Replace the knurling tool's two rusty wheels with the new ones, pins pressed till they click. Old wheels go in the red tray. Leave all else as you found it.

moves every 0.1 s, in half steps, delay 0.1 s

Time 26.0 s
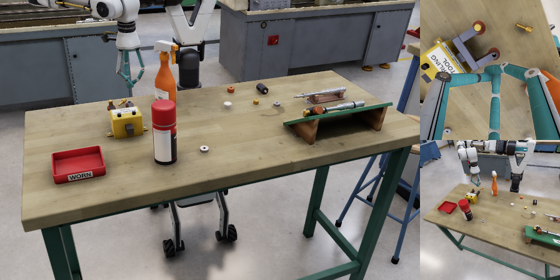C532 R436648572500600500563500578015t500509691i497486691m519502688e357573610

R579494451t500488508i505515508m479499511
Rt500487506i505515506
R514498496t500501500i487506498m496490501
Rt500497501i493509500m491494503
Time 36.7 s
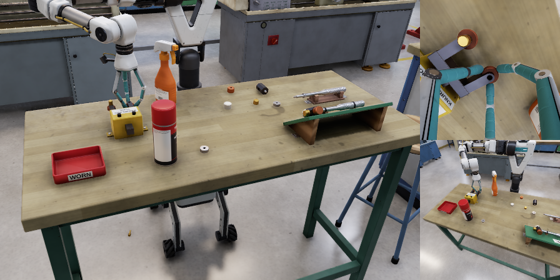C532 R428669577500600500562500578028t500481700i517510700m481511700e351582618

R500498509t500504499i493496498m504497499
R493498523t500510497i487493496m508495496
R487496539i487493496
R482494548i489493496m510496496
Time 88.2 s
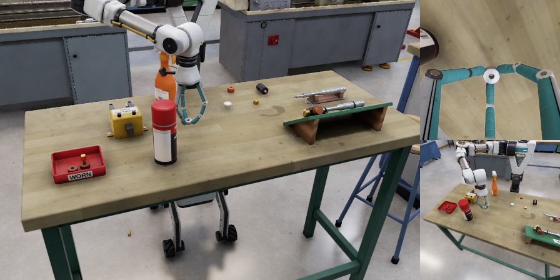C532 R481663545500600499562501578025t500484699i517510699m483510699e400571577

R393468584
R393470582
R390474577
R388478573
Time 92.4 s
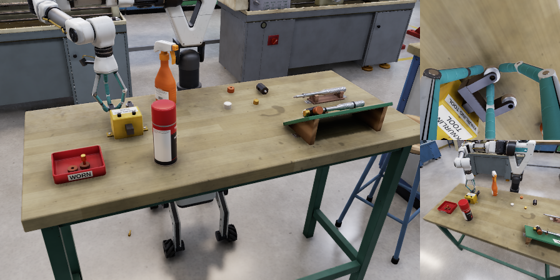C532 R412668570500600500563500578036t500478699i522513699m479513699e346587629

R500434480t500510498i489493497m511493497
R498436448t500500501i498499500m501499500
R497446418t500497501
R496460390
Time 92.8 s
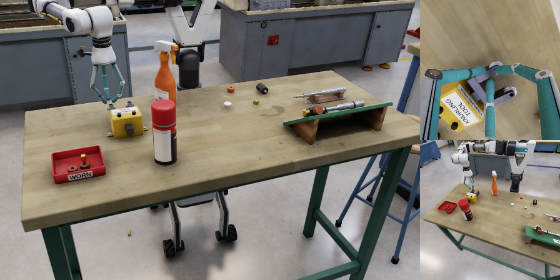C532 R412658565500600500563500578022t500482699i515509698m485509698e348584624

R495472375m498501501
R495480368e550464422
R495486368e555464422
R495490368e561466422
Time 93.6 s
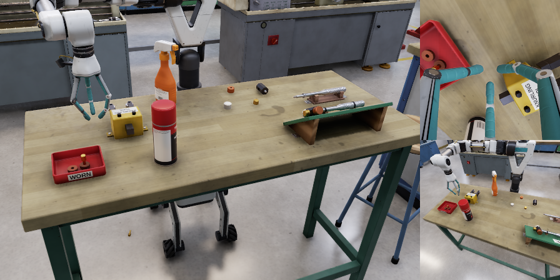C532 R410653520500600501563499578028t500480700i517510699m482511700e369574596

R495510370
R495524383
R497536402
R497554435
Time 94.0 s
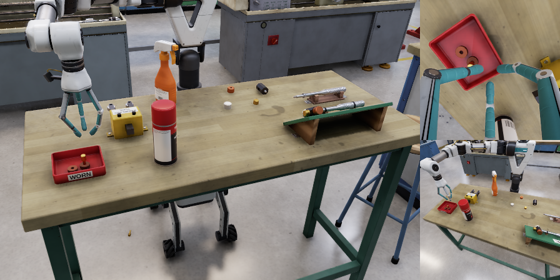C532 R409656498500600501563499578028t500480700i517510699m482511700e386576583

R498562468t500502500i499499500m502499500
R500558491t500504499i496497499m505497499
R500546500t500501500i499499500m502499500
R502528504
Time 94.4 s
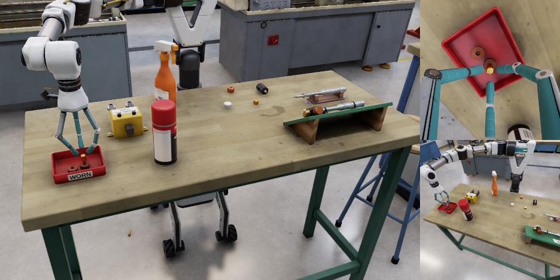C532 R408665492500600501563499578024t500482699i516509699m484509699e392581580

hold
hold
hold
hold
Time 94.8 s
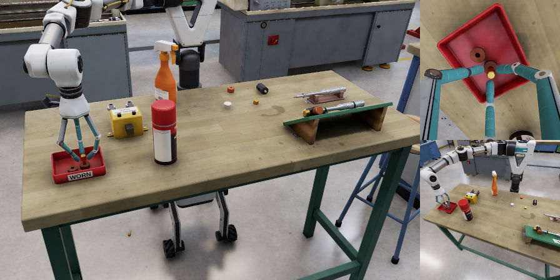C532 R408669491500600500563500578024t500481700i516509699m485509699e392583580

hold
hold
R503496505
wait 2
R502496508t500503500i498499500m502499500
Rt500505500i496498500m504497500
Rt500505500
Rt500505500i496498500m504497500
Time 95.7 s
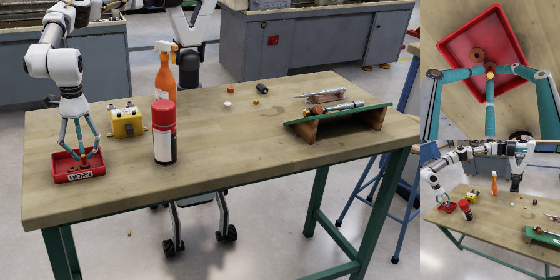C532 R408669492500600500563500578017t500485700i513508699m487507699e391582580

Rt500505500i497498500m504498500
R503494505t500505500i496498500m504498500
R503482505t500503499i496498499m504498499
R502466508t500508496i489493495m511493495
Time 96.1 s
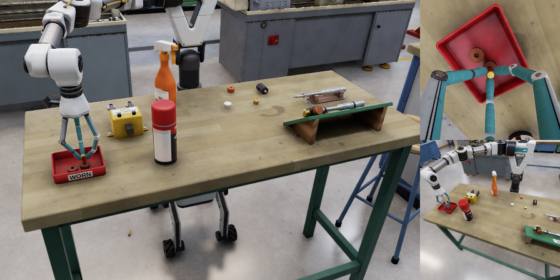C532 R408668492500600500563500578012t500489700i512507700m489506700e391582580

R503446516t500513494i483489492m518489491
R503434531t500515494i482489492m519489491
R505430564
R505436597t500514495
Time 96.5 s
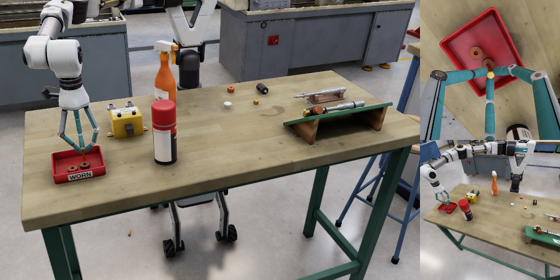C532 R409660495500600500563500578009t500490699i510506699m491505699e385577583

R506446623
R507456635e404482579
R510464641502498499500
R510470643
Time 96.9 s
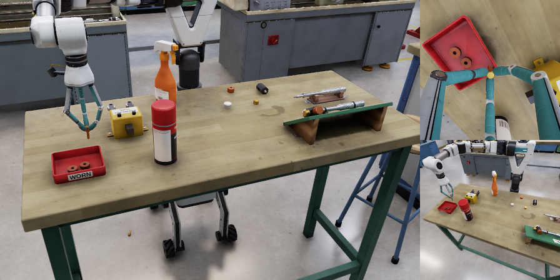C532 R409652514500600499563501578009t500490699i510506699m491505699e368573597

R510476643
R510478643
R510480643
R510484643
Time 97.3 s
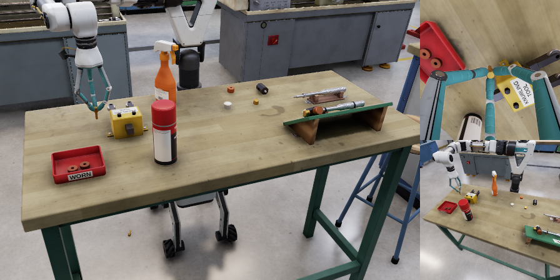C532 R411648538500600499562501578009t500490699i510506699m491505699e356577611

R509490643
R509498639
R508512622
R507528598
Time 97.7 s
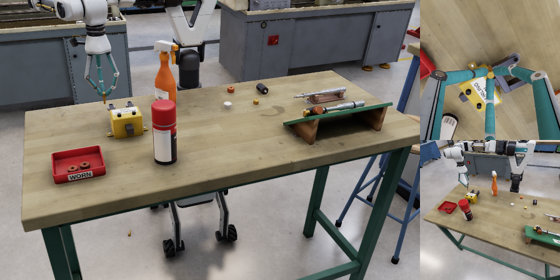C532 R412647561500600499562501578009t500490699i510506699m491505699e348583625

R505536564
R504538533
R501526513
hold
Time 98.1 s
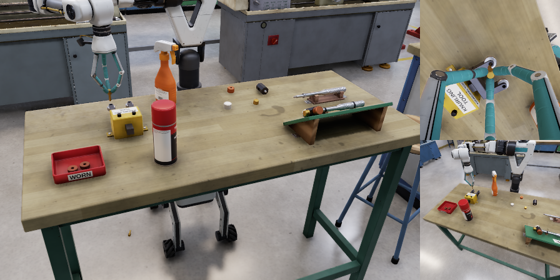C532 R413653571500600500562500578009t500490699i510506699m491505699e346586629

R502502504t500513496i481490492
hold
hold
hold
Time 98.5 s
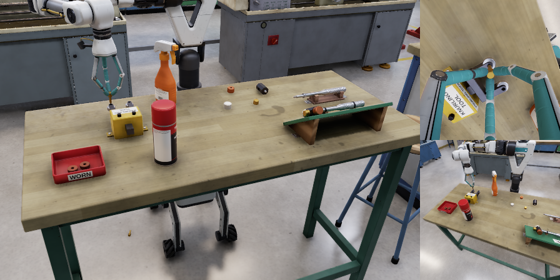C532 R412654572500600500562500578009t500490699i510506699m491505699e346586629

hold
hold
R503498501
hold
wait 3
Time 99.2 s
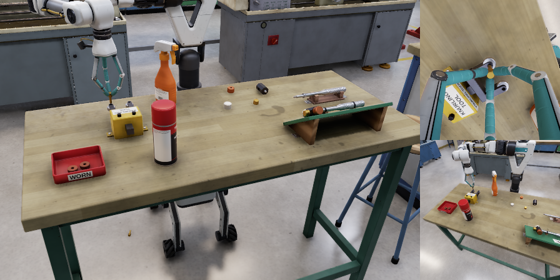C532 R413654571500600500562500578009t500490699i510506699m491505699e346586629

R501500502498500501500
R503504501
R503508501
R503512503
R502514504
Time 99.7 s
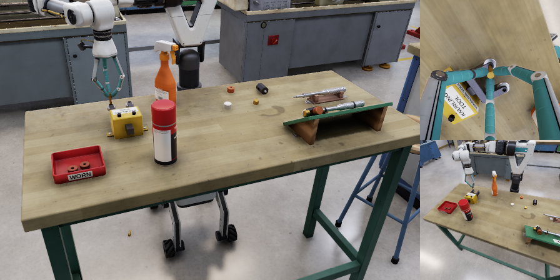C532 R413656571500600500562500578009t500490699i510506699m491505699e346586629

R502516504
hold
hold
R501502502
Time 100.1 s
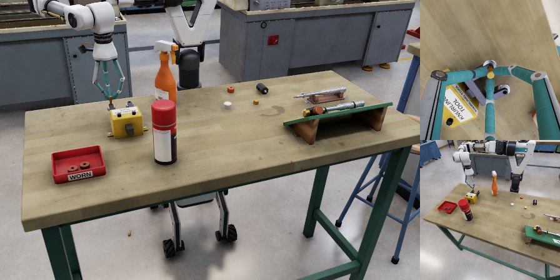C532 R413658571500600500562500578009t500490699i510506699m491505699e346586629

hold
hold
R501504502t500520492i474484487m527485486
R502508504t500523490i470482484m531482483
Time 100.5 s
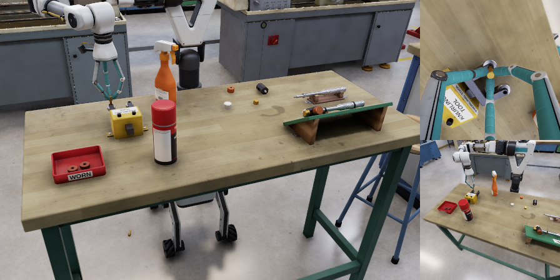C532 R413658571500600500562500578009t500490699i510506699m491505699e346586629

R502514504i469482484
R502518504
R501522502i469481484m531482483
R501524502
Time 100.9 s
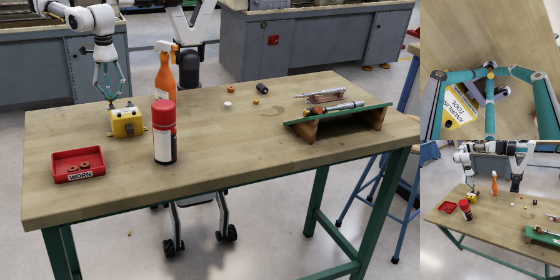C532 R413660571500600500562500578008t500491698i510506698m491505699e346586629

R501524502
R499530503
R499534503t500524490i470483485m530483485
R499534503
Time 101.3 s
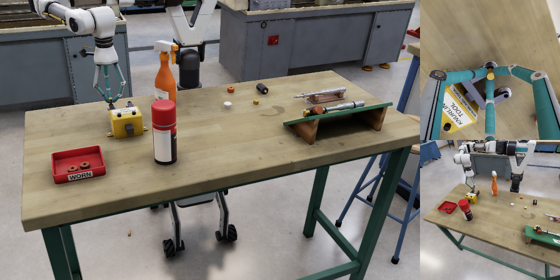C532 R413662571500600499562501578008t500490698i510506698m492505698e346586629

R499528503
R500520504
R502504504
R501494502
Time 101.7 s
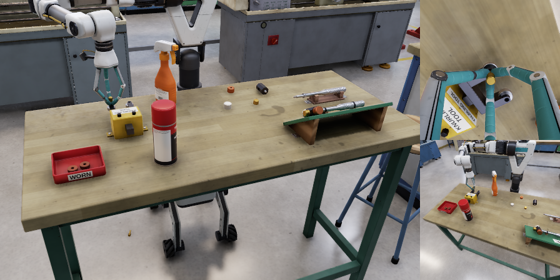C532 R413664571500600499562501578002t500493697i507504697m494504697e346587629

R501488502
R502484504
R502484504
hold
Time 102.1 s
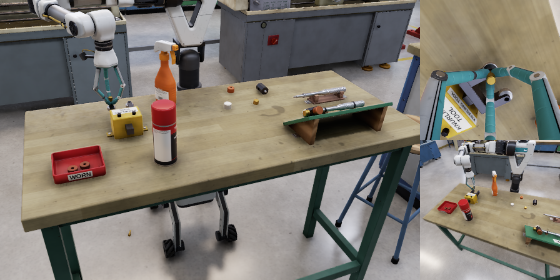C532 R413663571500600500562500578002t500493697i507504697m494504697e346587629

hold
hold
hold
Rt500516494i479487490m521487490
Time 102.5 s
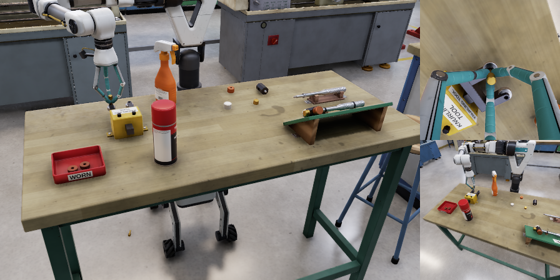C532 R413662571500600500562500578002t500493697i507504697m494504697e346586629

R501498502t500505498i493496497m507496497
R501500502t500499500i501500500m499500500
Rt500499500i501501500m499501500
Rt500498500i501501500m499501500
R502496504t500498500i501501500m499501500
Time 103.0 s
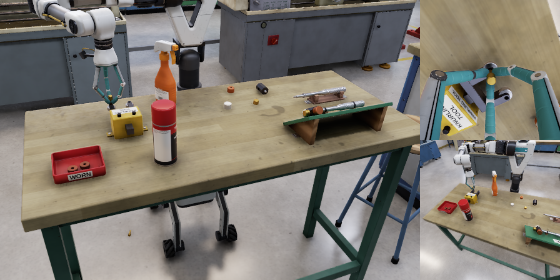C532 R412663571500600500562500578006t500491697i509506698m492505698e346587629

R502486504t500494500i505503500m494503500
R502476504t500491501i508504501m491504501
R503464503t500491502m492504501
R503458503t500494502m495503501
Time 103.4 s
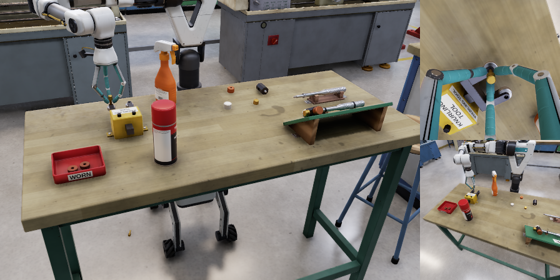C532 R412660571500600499562500578021t500484698i515509698m485509698e346586629

R502458504t500497501i502501501
R502462504
R502474504t500499500
Rm499500500
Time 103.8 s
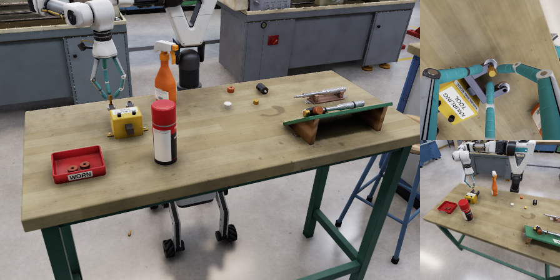C532 R413655571500600500562500578029t500479699i518511699m482511699e346586629

hold
hold
R502498504t500502500i498498500m502499500
R501500506t500505500i496497500m504498500
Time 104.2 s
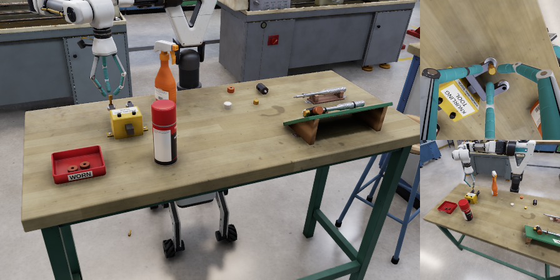C532 R413653571500600500562500578029t500479699i518511699m482511699e346586629

R502502508i496497500
Rt500505500i496498500m503498500
R503500505t500505500i496498500m503498500
R502500504t500505500i496498500m503498500
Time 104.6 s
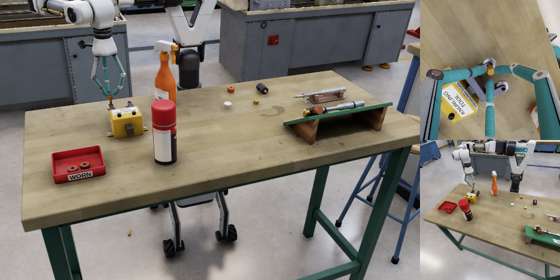C532 R413654572500600500562500578017t500486699i513507699m486508699e346586629

R502500504t500505500i496498500m503498500
R502502504t500505500i496498500m503498500
Rt500505500i496498500m503498500
Rt500505500i496498500m504498500
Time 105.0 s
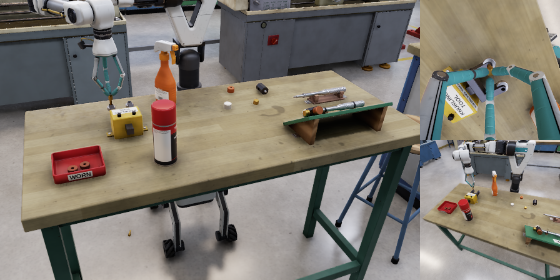C532 R413654572500600500562500578007t500492699i508505699m490506699e345586630

R502502504t500505500i496498500
R501504502i496497500m504498500
R503506501i496497500
R502508499m504498500
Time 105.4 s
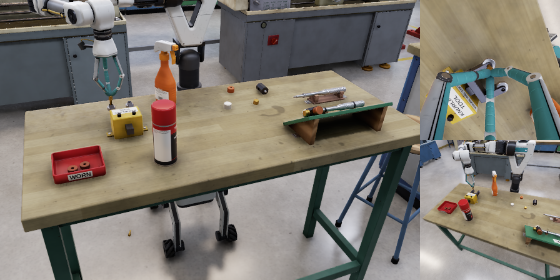C532 R413655572500600500562500578000t500495700i505504700m493504700e345586630

R501510497m504497500
R501514497t500504498i496497498m503498498
R499516498t500509497i489493496m509495496
R500514500t500510496i488493495m510494495
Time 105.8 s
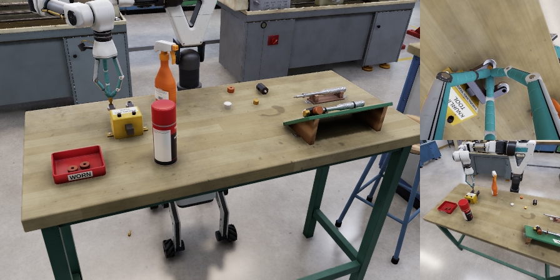C532 R412657571500600500562500578000t500495700i505503700m494503699e346586629

R501510502t500509497i490493496m509495496
hold
Ri490493496
hold
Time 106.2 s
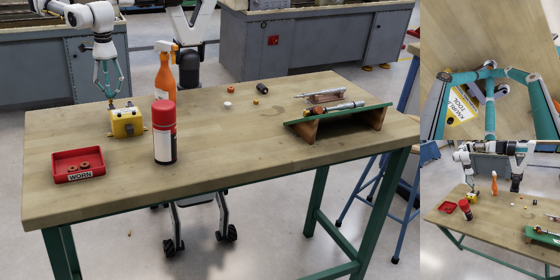C532 R412657571500600499562501578000t500496700i504504699m495503699e346586629

hold
R503512501
R503516501
R503522501
R501526502
R501530502
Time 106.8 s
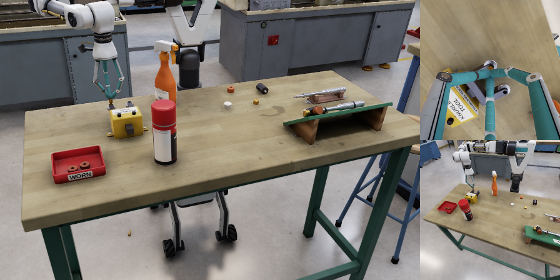C532 R412657571500600499562501578000t500496699i505504699m495503699e346586629

R501532502
R503526501
R503522503
hold
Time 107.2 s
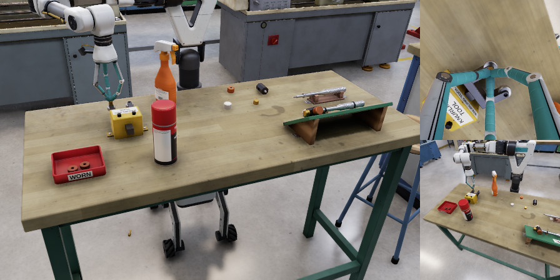C532 R412660571500600499563501578000t500495700i504503699m495503699e346586629

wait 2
R503526501
hold
R503518501
R503510501
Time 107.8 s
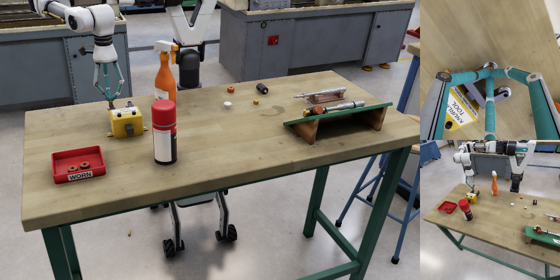C532 R412660571500600499563501578000t500495699i504503698m495503698e346586629

R503502501t500503498i495497498m503498498
R503496503502500499500t500493499i505502500m495503500
R503492503t500487500i511506501m490506501
Rt500487501i512506501m490506501
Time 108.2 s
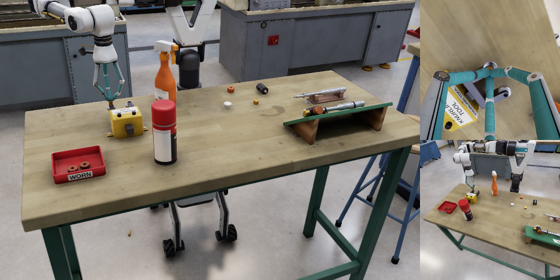C532 R412660571500600500563500578009t500489699i508505699m491505699e346586629

R502490504i508505501
Ri503502500
hold
R503500503
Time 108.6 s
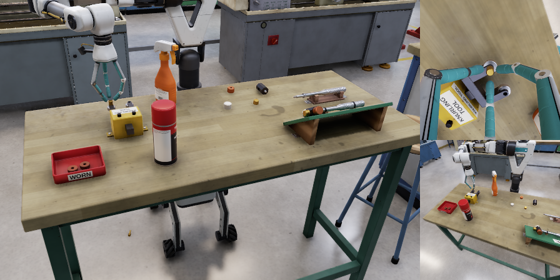C532 R412659571500600500563500578025t500481700i516510699m484509699e346586629

R503504501
R501510502
R501514502
R502516504t500503500i498499500m502499500
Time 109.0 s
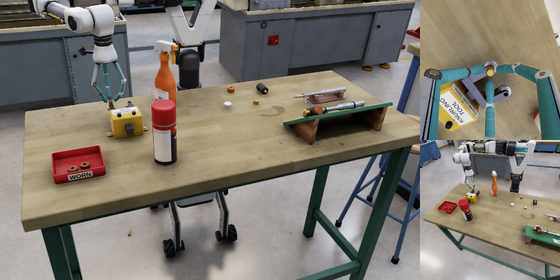C532 R412660571500600500563500578025t500481700i516510699m484509699e346586629

R502514504t500505500i496498500m504498500
R502510504t500505500
R502506504t500505500i496498500m504498500
Rt500505500i496498500m504498500
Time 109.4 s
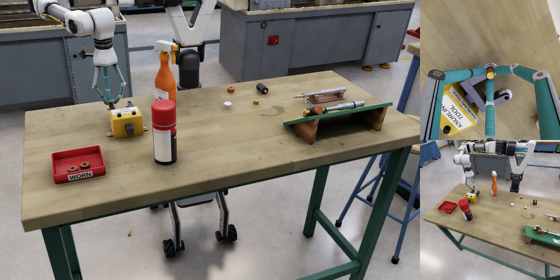C532 R412663571500600500563500578015t500487700i512507699m488507699e346586629

Rt500505500i496498500m504498500
Rt500501500i500499500m500499500
Rt500507497i493495497m508495497
Rt500513494i485491493m515491493
Rt500517493i479488491m521488491
Rm520488491
hold
R503494503
hold
R503492503
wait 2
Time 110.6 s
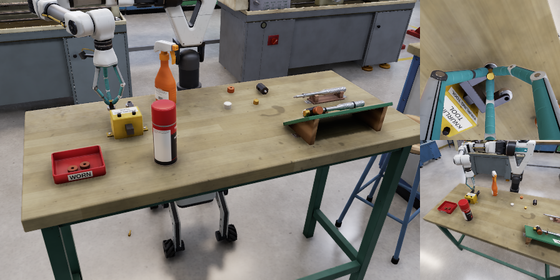C532 R412663571500600500563500578009t500490699i510506699m490506699e346586629

R502494504t500512496i485492494m515491494
Rt500504499i495497498m505497498
Rt500499500i501500500m499500500
R503496503t500499500i501501500m499501500
Rt500498500i501501500m499501500
R502496504t500498500i502501500m498501500
R502482504500498500500t500494500i505503500m495503500
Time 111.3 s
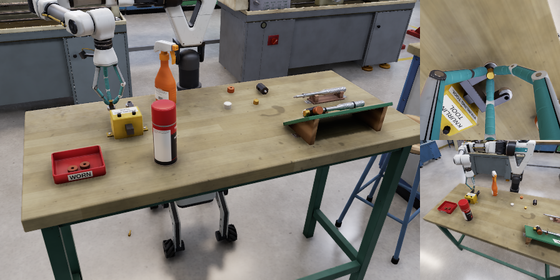C532 R413663571500600500562500578014t500487699i512507699m488507699e346586629

R500464504500496500500t500498500i502501500m498501500
R494446507500492500500t500493500i505503500m495503500
R483436516500492500500t500489500i509505500m491505500
R460434532500490500500t500484500i513508500m487507500
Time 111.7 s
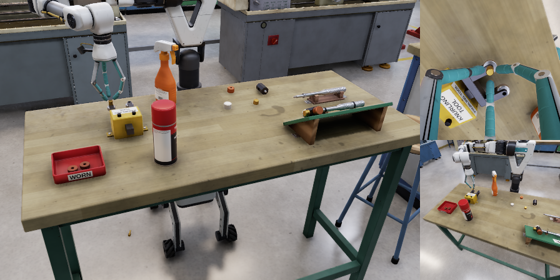C532 R411655572500600500560500580030t500478699i519511700m482511699e345586631

R437436549500492500500t500483500i515509500m485509500e477532579
R416446563501492502500t500488500i511506500m489506500
R407456571501492502500
R404466573501490502500e480534619
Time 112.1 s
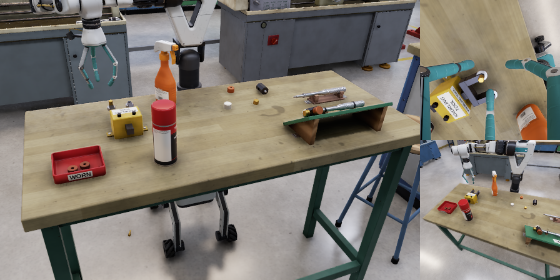C532 R399646581500600500556500583064t500461699i533519700m467519699e341592645

R402468574500490500500e486512627
R400472574501490502500e488488633
R401472576501492502500e494466641
R401474576501492502500e502448640
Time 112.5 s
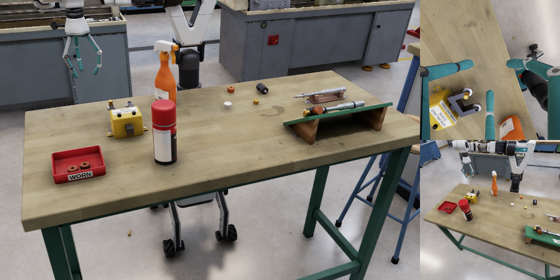C532 R384642591501600500551500586065t500461699i534520700m466519699e339593661

R400472574501492502500
R401474572501492502500e522424629
R404474568501490502500e526436618
R414478562501490502500
